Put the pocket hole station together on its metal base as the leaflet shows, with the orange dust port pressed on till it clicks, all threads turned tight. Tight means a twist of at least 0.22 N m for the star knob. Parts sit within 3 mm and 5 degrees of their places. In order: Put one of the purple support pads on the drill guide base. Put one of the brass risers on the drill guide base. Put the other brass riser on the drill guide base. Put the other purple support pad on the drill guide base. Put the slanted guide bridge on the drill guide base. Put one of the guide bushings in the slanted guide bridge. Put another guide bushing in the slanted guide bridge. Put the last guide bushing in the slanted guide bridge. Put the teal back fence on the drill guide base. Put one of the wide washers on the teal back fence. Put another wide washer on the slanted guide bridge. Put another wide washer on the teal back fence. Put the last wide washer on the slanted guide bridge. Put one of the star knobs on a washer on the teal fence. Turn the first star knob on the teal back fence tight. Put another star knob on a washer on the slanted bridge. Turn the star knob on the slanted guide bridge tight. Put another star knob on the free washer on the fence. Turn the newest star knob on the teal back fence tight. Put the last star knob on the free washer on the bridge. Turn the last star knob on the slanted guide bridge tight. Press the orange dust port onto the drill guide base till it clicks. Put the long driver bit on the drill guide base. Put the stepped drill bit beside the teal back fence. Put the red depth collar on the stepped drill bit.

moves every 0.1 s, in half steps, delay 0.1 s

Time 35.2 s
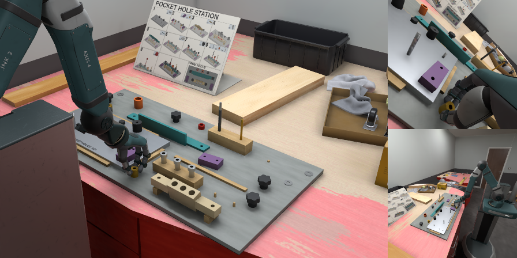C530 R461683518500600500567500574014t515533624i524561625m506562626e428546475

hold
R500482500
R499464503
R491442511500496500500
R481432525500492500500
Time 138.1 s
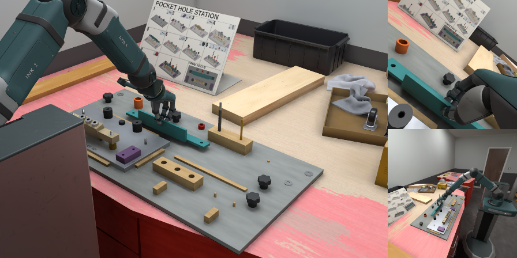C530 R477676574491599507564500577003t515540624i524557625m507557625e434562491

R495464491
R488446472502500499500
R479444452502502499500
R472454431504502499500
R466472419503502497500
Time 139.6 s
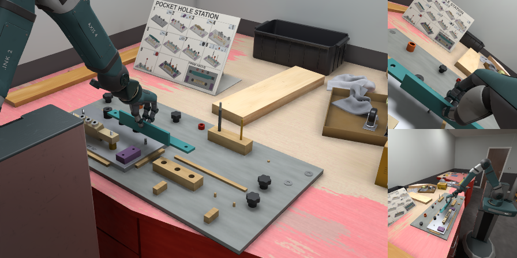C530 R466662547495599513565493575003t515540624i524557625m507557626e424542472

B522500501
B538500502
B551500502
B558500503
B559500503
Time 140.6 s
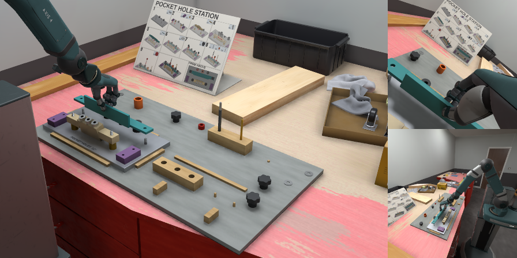C530 R434663573495599512564494576003t515540624i524557625m507557626e394542496

hold
hold
hold
hold
hold
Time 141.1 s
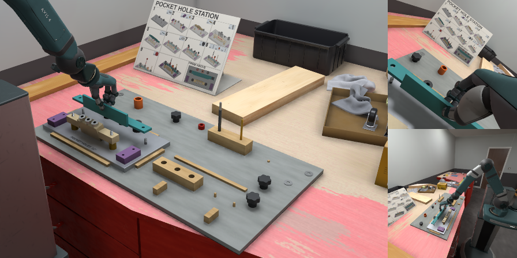C530 R434663573495599512564494576003t515540624i524557625m507557626e393542497

hold
hold
R501512497502500499500
R504526494503500497500
R504534494503500497500
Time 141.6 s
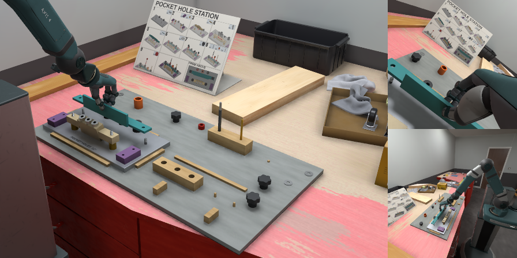C530 R434663573495599513564493576003t515540624i524557625m507557626e393542497

R505530496503500497500
R503516497
hold
hold
R500498500
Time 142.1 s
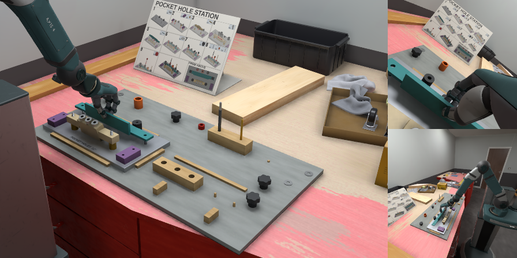C530 R435669572497599515564490576003t515540624i524557625m507557626e396545501

R500500500
R500504500
R500506500
R501508502
R500508500
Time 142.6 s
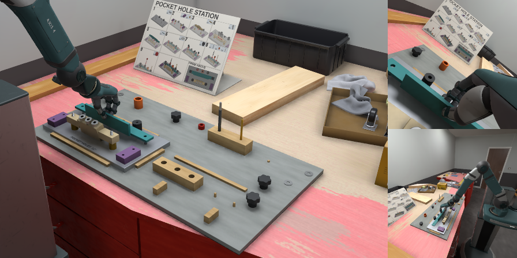C530 R435670572497599515564490576003t515540624i524557625m507557626e396546501

hold
Rt501516494i498490496m499489494
hold
hold
R500508500
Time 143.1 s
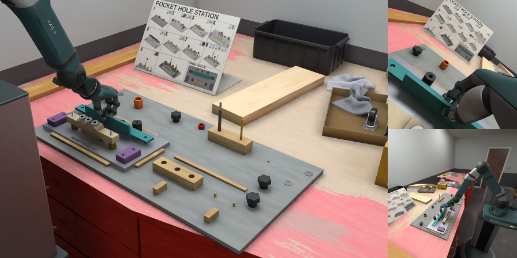C530 R435671572497599515564490576003t515539624i524557625m507557625e397546502

R500516500
R500520500
R500516500
R500510500
hold
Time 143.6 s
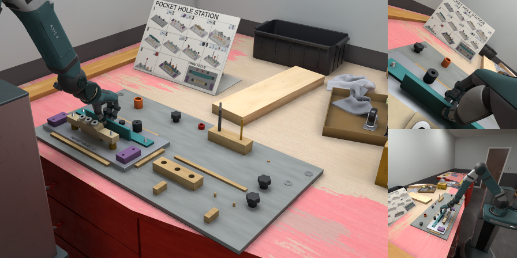C530 R435675572497599515564490576003t515539624i524557625m508557625e398549504

hold
hold
R500500500t501509497i499495498m499495497
Rt501500500i500499500m500499500
Rt500498500i500502500m500502500
Rt500496500i500504500m500504500
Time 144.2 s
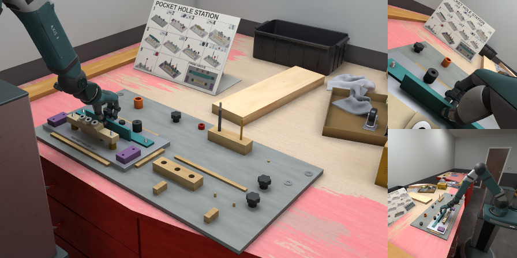C530 R435675572497599515564490576004t515538624i525557625m507557625e398549505

Rt500492500i500507500m500507500
Rt500492500i500507500m499506500
Rt500495500i499503500m499503500
Rm499500500
hold
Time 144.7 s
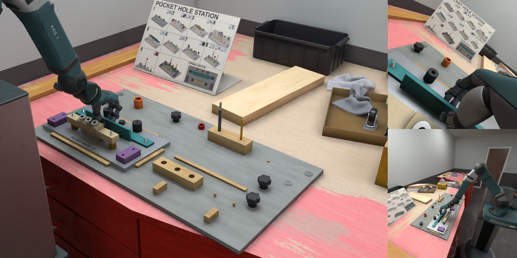C530 R435675572497599515564490576020t515530625i524565625m507564625e398549505

Ri500499500
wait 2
R500484500
R500466500
R499446498
R499436498
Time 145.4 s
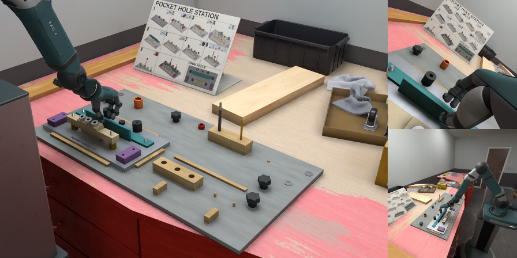C530 R435671572497599515564490576019t515530624i524563625m506564625e397547503

R500442500
R500458500
R500478500
hold
hold
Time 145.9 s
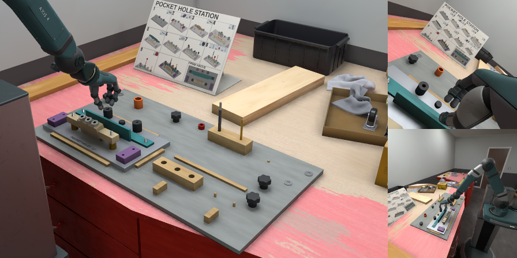C530 R435660572497599515564490576019t515530624i524563625m506564625e392541495

hold
Rt500499500i500502501m500499499
Rt499491502i499513503m499492494
Rt499476502i496527502m499482477
Rt500465500i493535499m499482462
Rt501466497i494530496m501490460
Ri495517496m501498474
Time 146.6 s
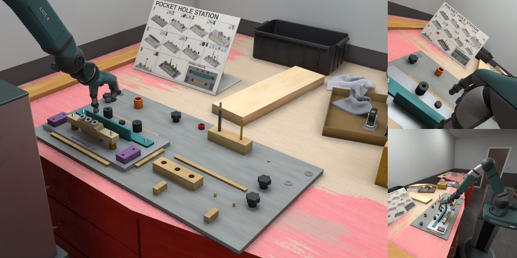C530 R435660572497599515564490576051t515503627i519594627m506544595e392541495

Rt500490497m501500487
Rm500499494
hold
hold
hold
R498498520497492497500t500515501i499491501
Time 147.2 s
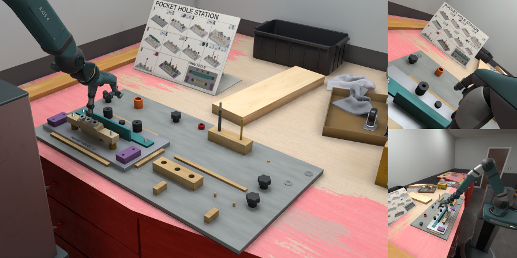C530 R435660572497599515564490576071t515488623i516605624m506543574e392541495

R500498542496486493500t500517499i499489501
R499506572492478490500t500516496i500487500
R498518594491472486500t500512490i500488492
R497528609490466482500t500512485i500487486
R496532611490466482500t501511487i501488484
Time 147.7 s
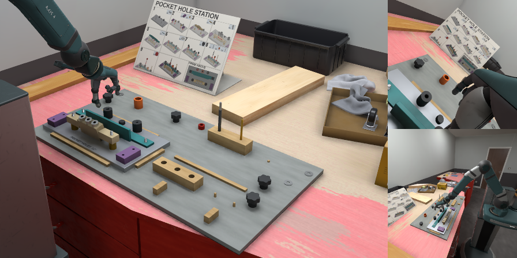C530 R435661584502600510552491585044t515507620i515589624m506543574e394546502

R496532611490466482500t501511491i501490489
R496532611492468482500t500503496i501492495
R496534611494468481500t500504499i500497499
R496536611494468481500t500500499i500499499
R496536611494468481500t501507499i501494498m500500498
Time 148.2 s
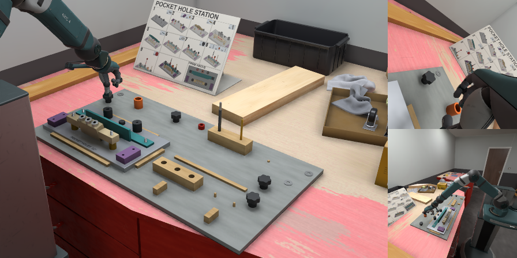C530 R436670612516599503524493597024t516520606i516573608m506543574e396563520

R496536611494470481500t501500500i500497499m501500500
R496538607494472483500t500506499i501491498m500500498
R496540599494474483500t500499501i500502501m500500501
R496538575497478486500
R497530547499486490500
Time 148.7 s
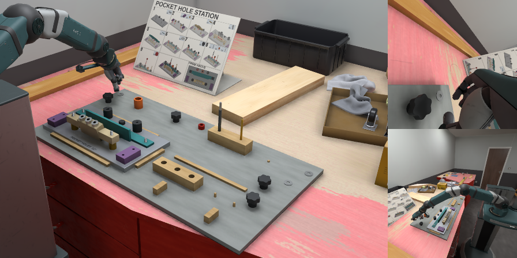C530 R436679639530595501497499600016t517525606i517567606m506543573e397591535

R498516524
R499506509
hold
hold
R500514500
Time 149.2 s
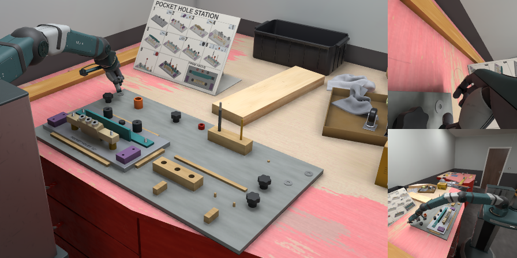C530 R436683646534594503491500600020t517523607i517572607m506543574e396603537

R497530499
R497538499
R500530500
R500520500
hold
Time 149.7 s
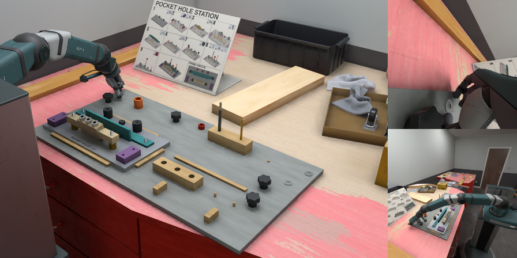C530 R435689646534594503491500600020t517523607i517571607m506543574e396607538

hold
Rt501505500i500496501
hold
Ri500496501
Ri500495501
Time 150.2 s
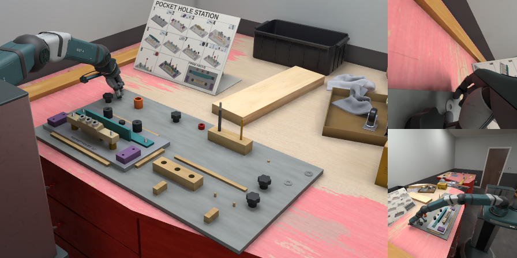C530 R435689646534594504491500600015t517526606i517569607m506543574e396608538

hold
Rt500501500i501495500
Rt500497500i501495500
Ri501495500
Rt499497500i500495500
Ri500495501
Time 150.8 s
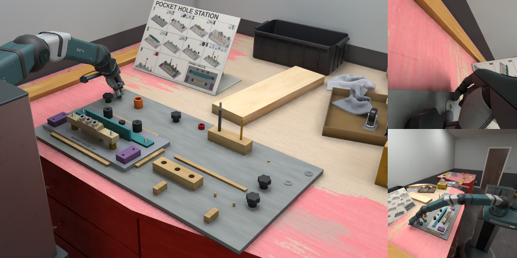C530 R435689646534594504491499600013t517526606i518564607m506543574e396608538

hold
Rt500499500i500496501
Ri500495500
hold
Ri500495500
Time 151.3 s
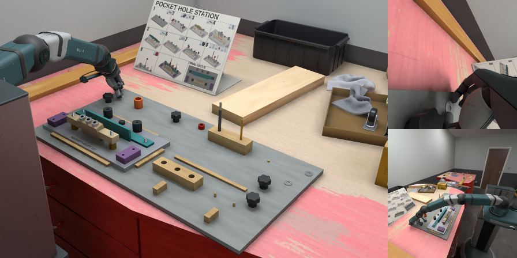C530 R435689646534594504491499600012t517524606i518559608m506543574e396608538

Rt500502500i500499500
R501508496t500505499i500498499m500500497
hold
Ri501497499m500500497
Rm500500497
Rm500500497
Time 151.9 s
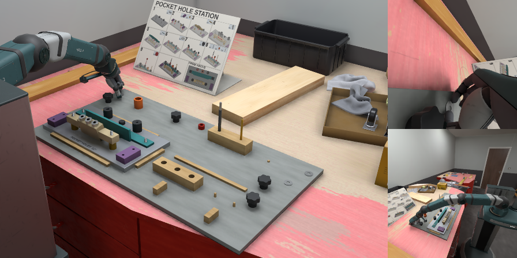C530 R435689646534594503491500600010t517527607i518560608m506543571e396608538

hold
Rm500500497
hold
R502502499m500500497
R502494499
R502486499
R499478496t500501499m500501499
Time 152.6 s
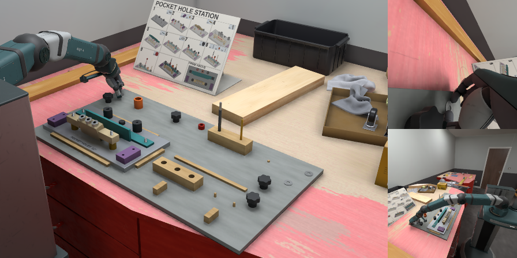C530 R435689646534594503491500600009t517527607i519559608m506543566e396607538

R492464484t501502500i500498500m500501500
R483454468i500498500
R468452443500498500500t501504501i500497502m500499509
R456464420t500505500i500497501m500499509
R451476407500498500500t500505500i500497501
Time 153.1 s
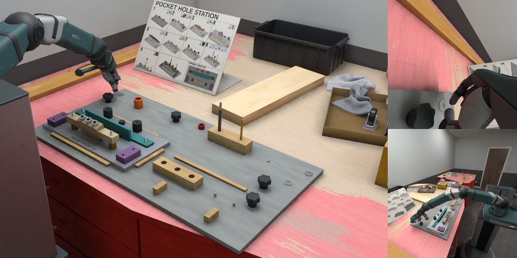C530 R432680640534594504490500600004t518530606i519554607m506544567e395590535

R461488423t500505500
R480496460498498501500t500504500
Rt500504500
Rt500504500
Rt500504500
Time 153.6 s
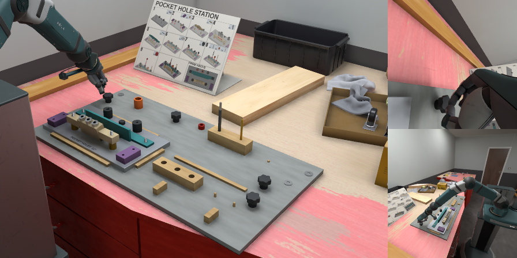C530 R424677625534594505489499599000t518537607i519552608m506543574e391572528

Rt500505500
R501498504501502502500t500492500i499511500
R510492516499506504500t499483499i498519499
R519492531501510508500
R533502554500518513500t499489500
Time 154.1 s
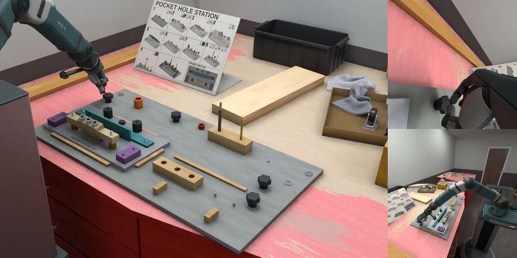C530 R425676627533594504490500600004t518534607i518561608m506543574e392573529

R542514568500522517500i499504500
R544524574500524519500t500498500
R538528563501522516500
R525528542501516510500
R514524523502508506500
